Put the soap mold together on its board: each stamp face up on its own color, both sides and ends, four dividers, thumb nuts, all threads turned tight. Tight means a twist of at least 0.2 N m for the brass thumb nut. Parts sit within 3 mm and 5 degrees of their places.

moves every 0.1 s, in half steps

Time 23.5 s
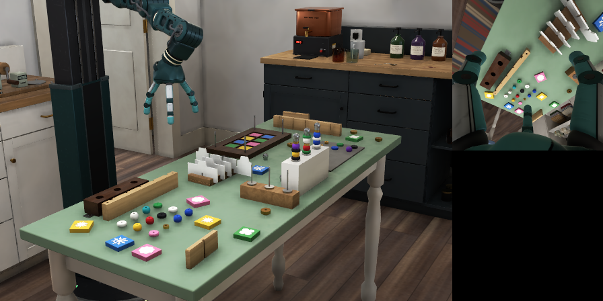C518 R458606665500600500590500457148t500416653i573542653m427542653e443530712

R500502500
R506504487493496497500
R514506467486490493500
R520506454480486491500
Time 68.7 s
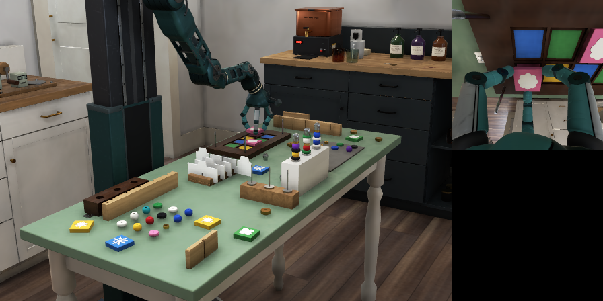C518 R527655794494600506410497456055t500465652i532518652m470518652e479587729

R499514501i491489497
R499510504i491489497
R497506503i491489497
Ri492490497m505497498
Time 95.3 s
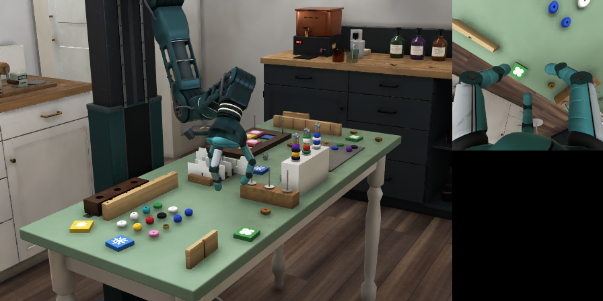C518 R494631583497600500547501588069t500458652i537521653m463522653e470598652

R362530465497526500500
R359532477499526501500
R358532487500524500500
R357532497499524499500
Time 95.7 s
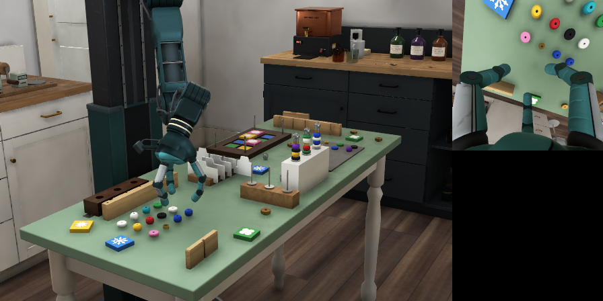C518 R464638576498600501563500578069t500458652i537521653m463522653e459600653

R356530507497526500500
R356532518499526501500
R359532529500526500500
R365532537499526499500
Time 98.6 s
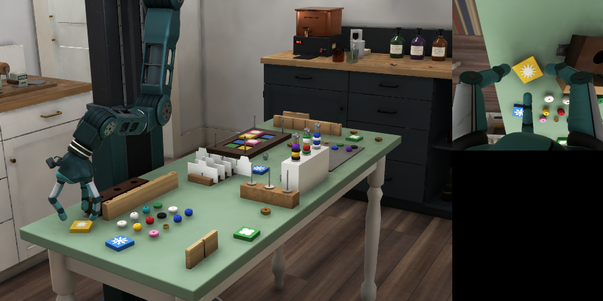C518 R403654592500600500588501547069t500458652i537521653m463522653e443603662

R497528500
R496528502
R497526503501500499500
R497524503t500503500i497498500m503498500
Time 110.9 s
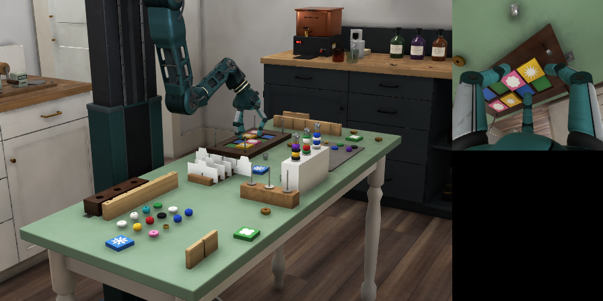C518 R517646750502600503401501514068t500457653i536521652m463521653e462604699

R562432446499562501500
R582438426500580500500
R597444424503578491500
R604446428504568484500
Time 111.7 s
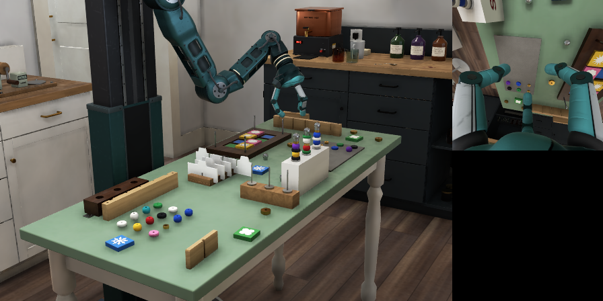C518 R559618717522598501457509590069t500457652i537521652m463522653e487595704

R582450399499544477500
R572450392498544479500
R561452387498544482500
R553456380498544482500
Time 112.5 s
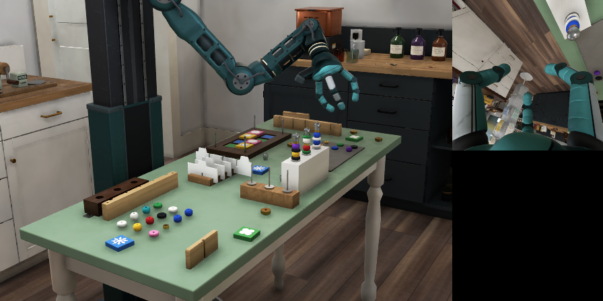C518 R586602664543588481529507595069t500457652i537521652m463522653e507585688

R516516364521556473500
R511530364529564467500
R502538364536570462500
R492540366541576459500
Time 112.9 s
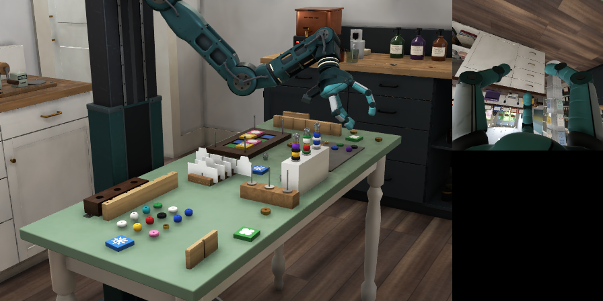C518 R590608634552582476568477570069t500457652i537521652m463522653e509583672

R481538372543580458500
R469536379544584459500
R456534387547586462500
R442534393546588466500
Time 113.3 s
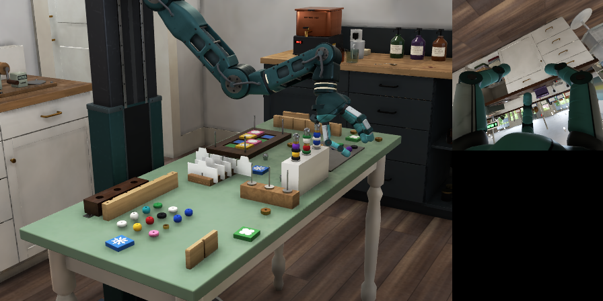C518 R584616606558574467580440506069t500457652i537521652m463522653e505581656

R428532399545588471500
R415534400546588475500
R401534406543586480500
R392532417542584485500
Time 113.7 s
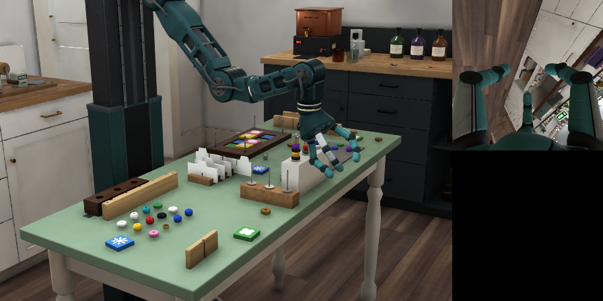C518 R566623583547577457548437439069t500457652i537521652m463522653e497581642

R384532428539580488500
R378530434535576492500
R373530442534572493500
R370528451532568495500
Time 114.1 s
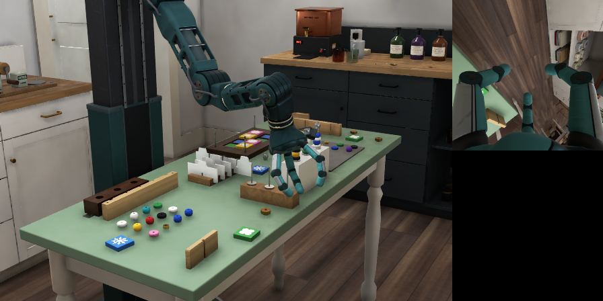C518 R540631567527587458498457410069t500457652i537521652m463522653e485581632

R366528461531566496500
R362526468528564496500
R361526478527564498500
R360526485527562498500
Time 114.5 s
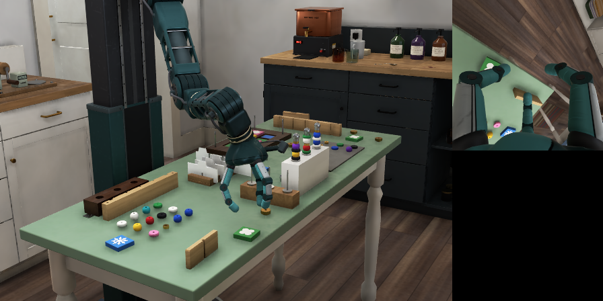C518 R510637560512594469452478415069t500457652i537521652m463522653e471582627

R358524495525560499500
R357524505525560499500
R360524516525560499500
R361524525525558499500
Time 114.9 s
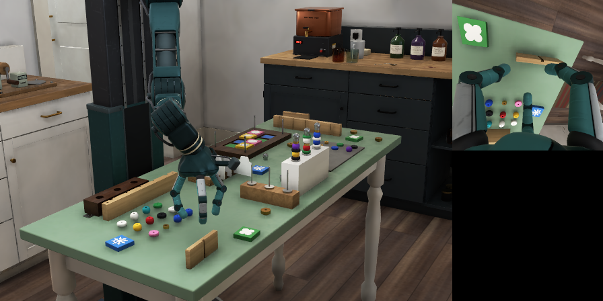C518 R479642560502599486418494442069t500457652i537521652m463522653e456585626

R362522532523558499500
R365522535520562499500
R375524524511564500500
R393522508503562500500
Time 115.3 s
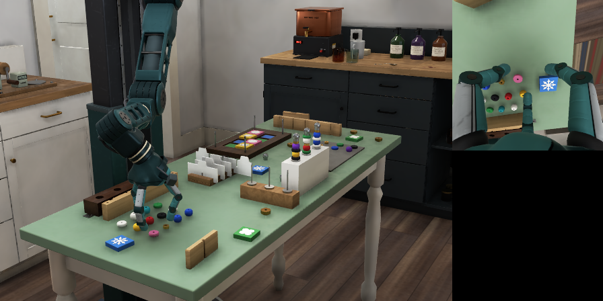C518 R450647566501600500401501485069t500457652i537521652m463522653e442588631

R436516503500538500500
R479506502
hold
hold
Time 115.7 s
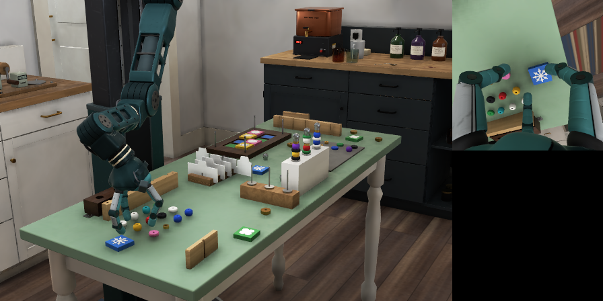C518 R441649567501600500400501502069t500457652i537521652m463522653e438588633

hold
R497500503500500500500
R483504503500510500500
R456510505500526500500
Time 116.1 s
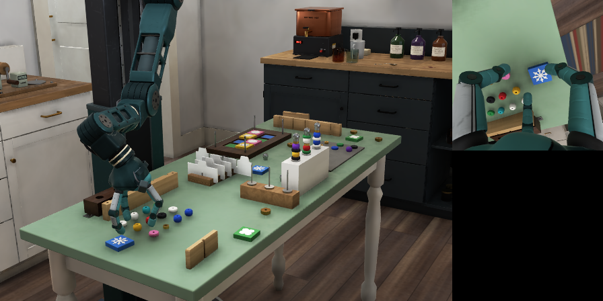C518 R440650567500600500400500505069t500457652i537521652m463522653e438589633

R449516507500530500500
R461516507500522500500
R479512505500512500500
hold
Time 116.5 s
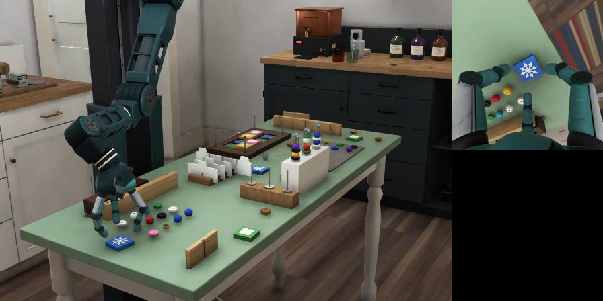C518 R432652567501600500402501522069t500457652i537521652m463522653e435589635

hold
hold
hold
hold
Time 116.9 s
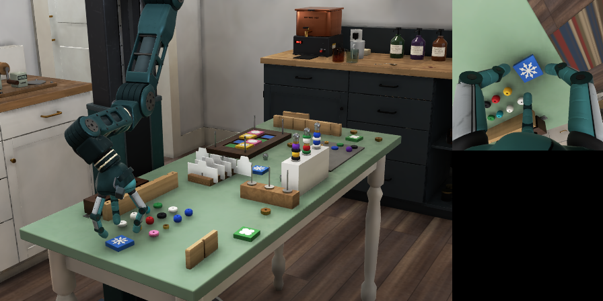C518 R432653567500600500402500522069t500457652i537521652m463522653e435589635

R499510501
R499520501499500501500
R499526501
R499530501
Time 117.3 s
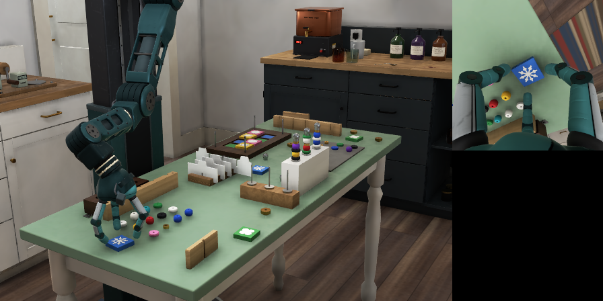C518 R432657567500600500402500522069t500457652i537521652m463522653e435589635

R499526501
R500522503t500502500i498499500m503498500
R499516501t500508500i493496500m508496500
R499510501t500512500i490494500m510494500
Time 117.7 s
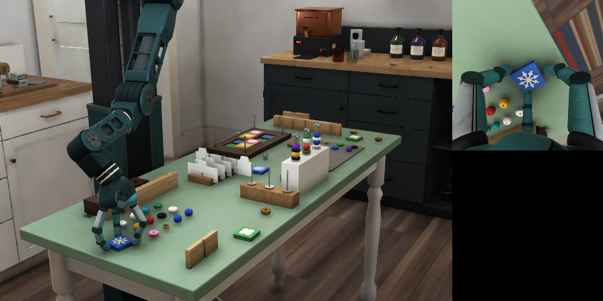C518 R432661567500600500402500522060t500462652i534519653m467519653e434588634

Rt500503500i496497499m504497499
Rt500504499i493496498m508495498
Rt500507497i492495496m512493495
Ri492496497m511493496
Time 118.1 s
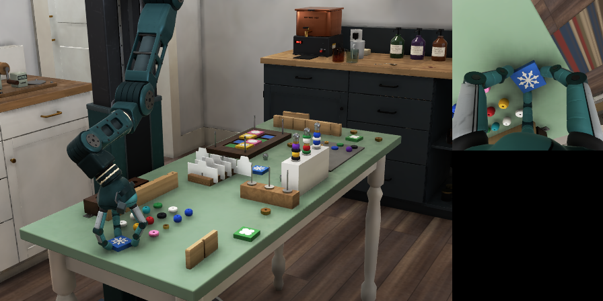C518 R432662567500600500402500522054t500464652i529517651m469518653e434588634

Rt500510498i491495498m513492496
hold
Rt500510498m512493496
Rm512492496
hold
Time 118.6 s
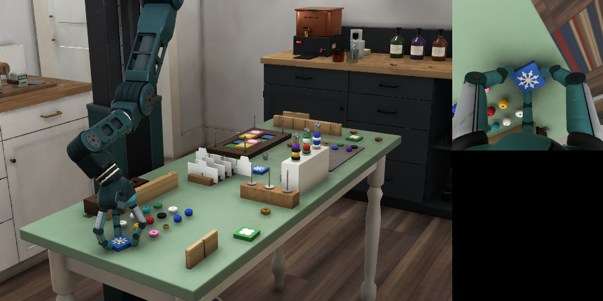C518 R432662567500600500402500522053t500464652i528516652m469518652e434588634

R499500504
hold
hold
hold
R503484503500498500500
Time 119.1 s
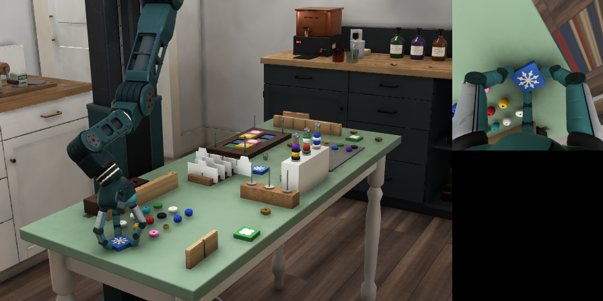C518 R432661567500600500402500522053t500464652i528516652m469518652e434588634

R511468500m512492496
R542464493500494500500m512492496
R576468487500488500500m512491496
R607470486500482500500m512491496
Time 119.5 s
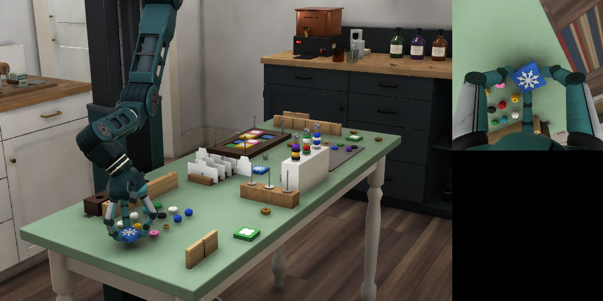C518 R439655566500600500402500518053t500464652i528516652m469518652e439590634

R624470488500480500500m512491496
R636470496500478500500m511491496
R639468505497478500500m511491496
R638468515499478499500m511491496
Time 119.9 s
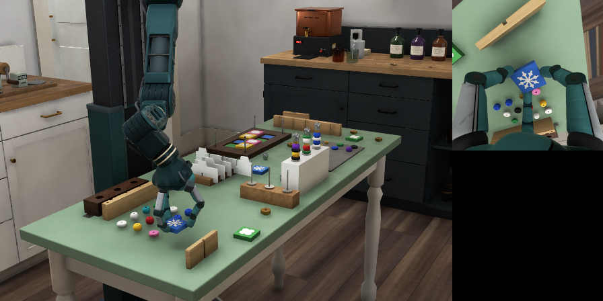C518 R471648564499600499400499501053t500464652i528516652m469518652e452590633

R635470523499478499500m511491496
R634470530499478499500m511491496
R633470540500478500500m511491496
R630470549500478500500t500510497m511491496
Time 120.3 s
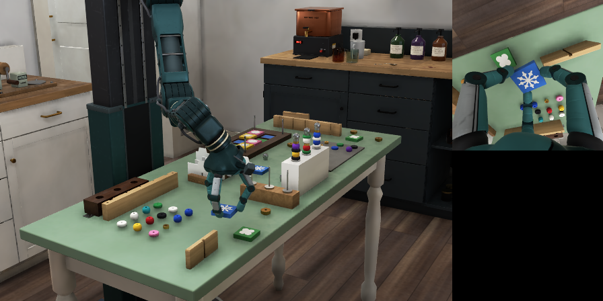C518 R501641570498600498401498484053t500464652i528516652m469518652e465589634

R626470559499480499500m511491496
R621470568499480499500m511490496
R618470573500478497500m511490496
R614470580500478497500m511490496
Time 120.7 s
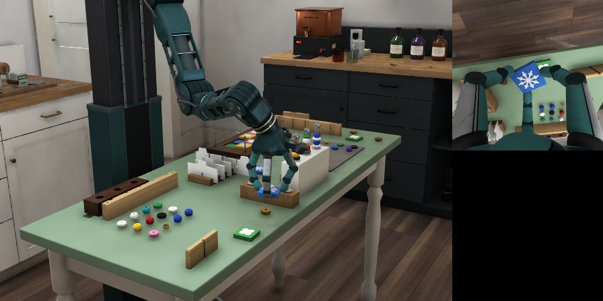C518 R528634584499600497405498468053t500464652i528516652m469518652e477589638

R607470588500478500500m511490496
R600472595500480500500m511490496
R597470601499480499500i493495497m511490496
R591470608499478499500m511490496
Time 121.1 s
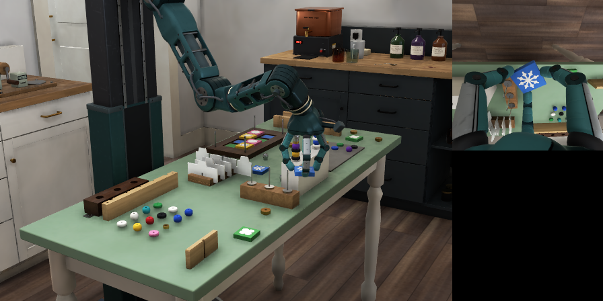C518 R549629601499600497411498455053t500464652i528516652m469518652e489587645

R582470611501478499500i493496498m511490497
R574472617501480499500m511490496
R568472623499480499500m511490496
R561472627499480499500m511490496
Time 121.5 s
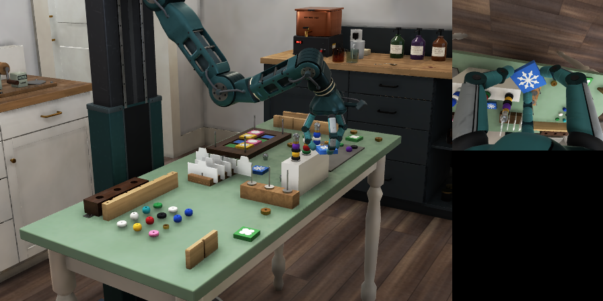C518 R569622629500600495420497440053t500464652i529517652m469518652e499586655

R553472630501480499500m511490496
R545472633501480499500m511490496
R536472633500480500500m511490496
R528472637500480500500m511490496
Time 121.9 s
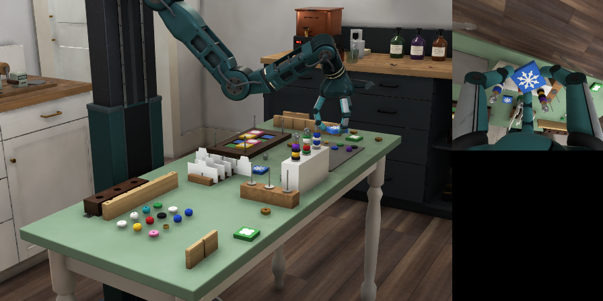C518 R580616658501600495430497428053t500464652i529517652m469518652e507584667

R521478641500478500500m511490496
R512498641499478499500m511490496
R504518641500480497500m511490496
R494532640501480499500m511490496
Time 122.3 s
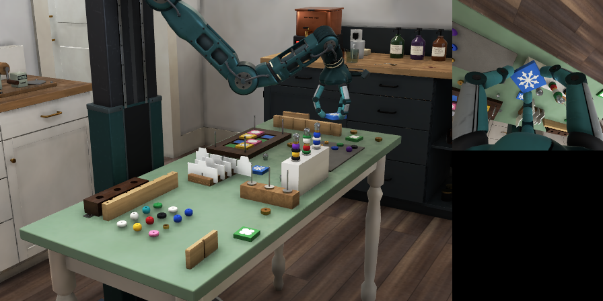C518 R584614684502600494441497419053t500464652i529517652m469518652e510584681

R485538638500480500500m511490496
R478540636500480500500m511490496
R471540635501482499500m511489496
R462540633501482499500i494496498m511489496
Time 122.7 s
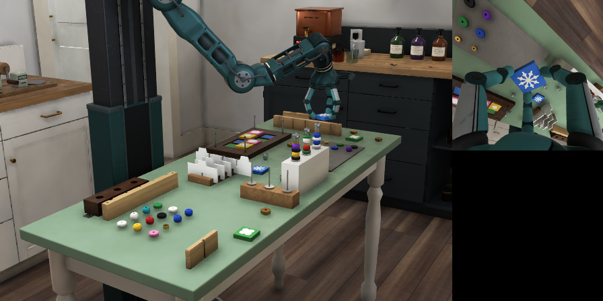C518 R580623718503600495455497411053t500464652i529517652m469518652e506585694

R455540631499480499500m511489496
R448538630499480499500m510489496
R441538626501480499500m510489496
R434540622501482499500m510489496
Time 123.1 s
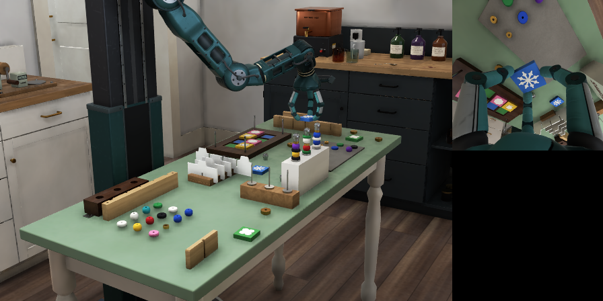C518 R569632747504600494469496405053t500464652i529517652m469518652e501586707

R427540618501482499500m511489496
R421538612501480499500m511489496
R418538607500480500500m510489496
R420542593500484500500m510489496
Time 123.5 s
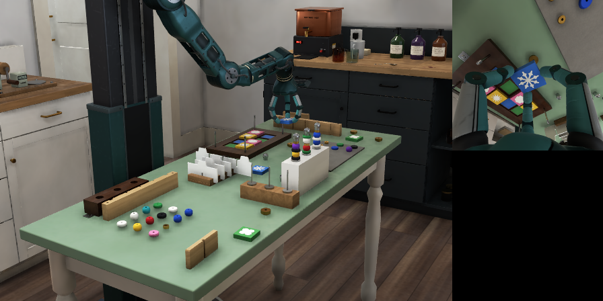C518 R555639769506600495481496402053t500464652i529517652m469518652e493587717

R428546578501486499500m510489496
R442548558501488499500m510489496
R459542538500492500500m510489496
R476526519m510489496
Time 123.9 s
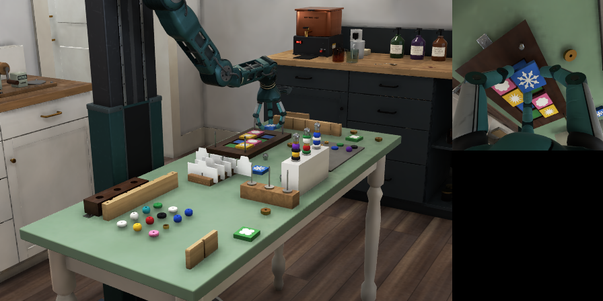C518 R540650785506600495492495400053t500464652i529517652m469518652e489586723

Ri494497499m510489496
Rm510489496
Rm510489496
Rm510489496
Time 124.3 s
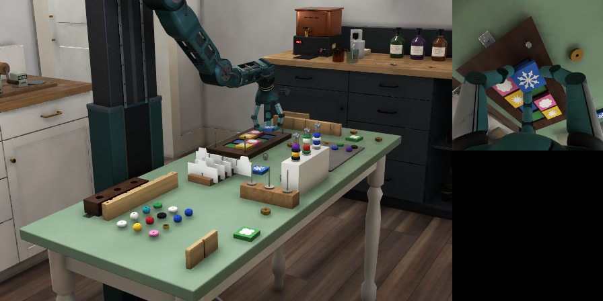C518 R539651785506600495492496400054t500464652i529517652m469518652e488586724

Rm510489496
Rm510489496
Rm510489496
R497502500i494497498m510489496
Rm510489496
Rm510489496
Rm510489496
R497506503m510489496
R494516506m510489496
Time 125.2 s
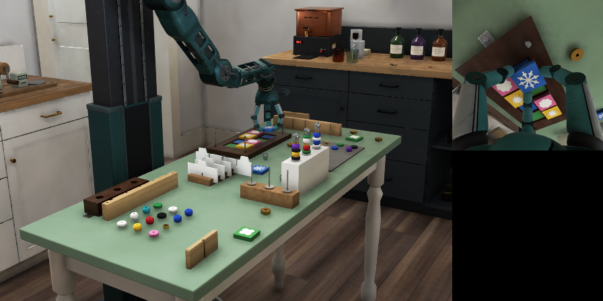C518 R539651785506600495492496400054t500464652i529517652m469518652e488586723

R493516504m510489496
R494510503501498499500m510489496
Rm510489496
R499500501500500500500m510489496
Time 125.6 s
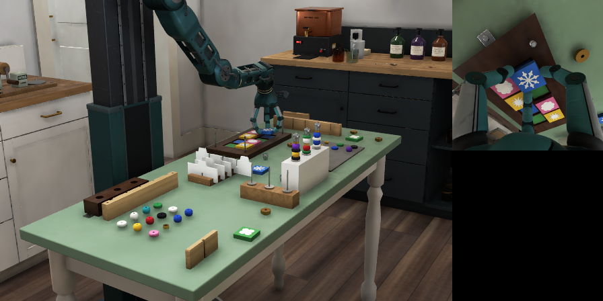C518 R539654786507600496493496400054t500464652i529517652m469518652e488586724

R499500501m510489496
Rm510489496
Rm510489496
Rm510489496
Rm510489496
Rm510489496
Rm510489496
Rm510489496
Rm510489496
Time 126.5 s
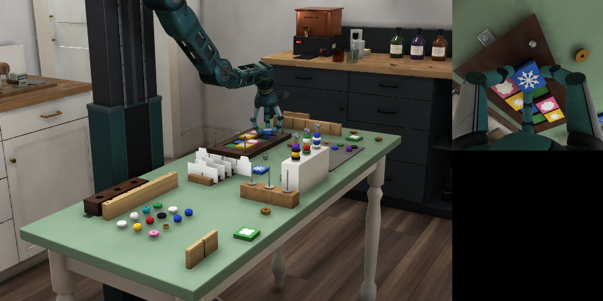C518 R539653786506600496493496400054t500464652i529517652m469518652e488586724

R499506501m510489496
R497512503499498499500m510489496
R497516503m510489496
R499516501m510489496
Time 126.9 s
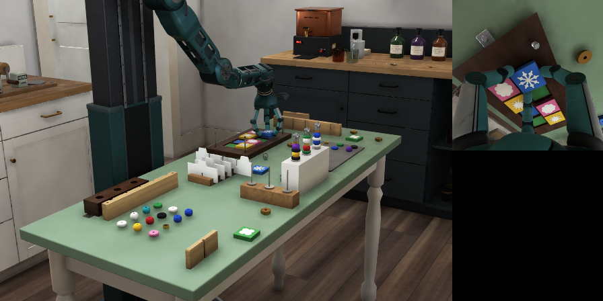C518 R538656786507600495493495400054t500464652i529517652m469518652e488586724

R497514500m510489496
R499510501m510489496
Rm510489496
R497506500m510489497
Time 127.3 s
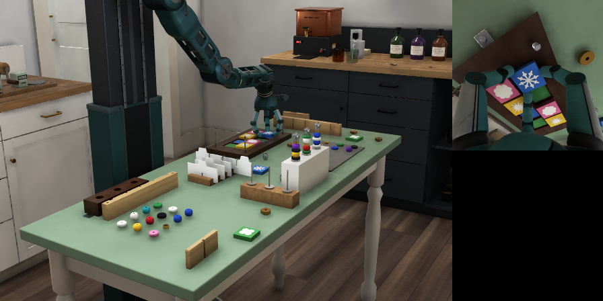C518 R539657786507600495493496400053t500464652i529517652m469518652e489585725

Rm510489497
Rm510489497
Rm510489497
Rm510489497
Rm510489497
Ri494497498m510489497
Ri494497498m510489497
R499502501i494497498m510489497
Rm510489497
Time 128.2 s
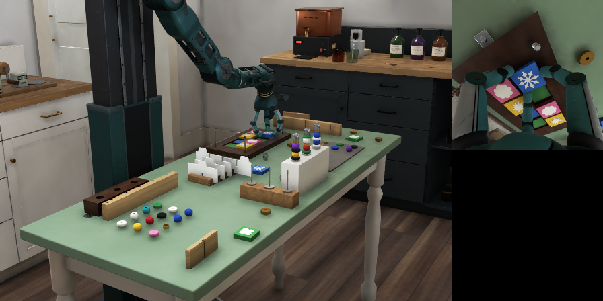C518 R539657786507600495493496400054t500464652i529517652m469518652e489585725

Rm510489496
Rm510489496
Rm510489496
Rm510489496
Rm510489496
Rm510489496
Rt500507498i496498499m507492498
Rt500502500i499499500m502498500
R497506500t500499500i501500500m499500500
Rt500499500i501501500m499501500
Rt500498500i502501500m498501500
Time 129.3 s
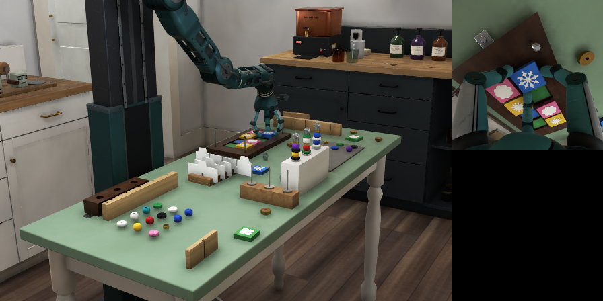C518 R539657786507600495493496400056t500463652i530517652m468519652e489585725

Rt500498500i502501500m497501500
Rt500498500i502501500
Rt500497500m497502500
hold
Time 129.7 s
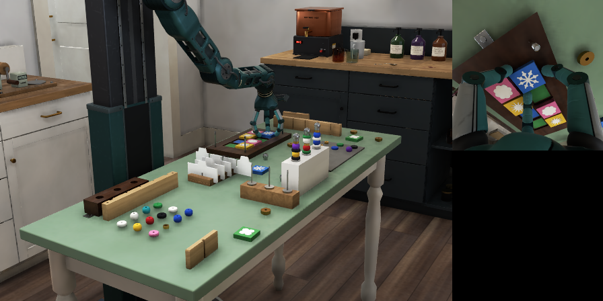C518 R539657786507600495493496400060t500461652i532518652m466519652e489585725

Rm497502501
Rm499500500
hold
R496504502m501499500
R497500500504500507500t500497500
R497496500507500513500
